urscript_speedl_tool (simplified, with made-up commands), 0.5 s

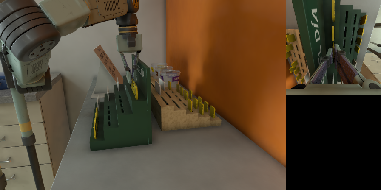R -45 163 735, 3 100 0, -99 3 -16, 4. Base. Camera 359, -1 30 95, 100 4 0

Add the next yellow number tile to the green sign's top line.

speedl(in_tool([0.000, 0.000, 0.000, 0.00, 0.00, 0.00]), a=5)
rq_move(219)
set_base([0.000, 0.000, 0.000])
